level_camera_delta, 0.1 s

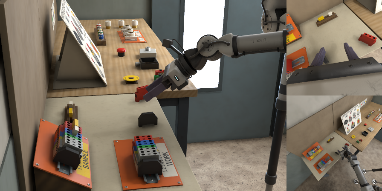R 21 459 1151, -76 64 9, 12 1 99, 61. Base. Camera 539, 0 38 93, 100 -1 0

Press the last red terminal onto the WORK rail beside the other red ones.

R500500520500525500500
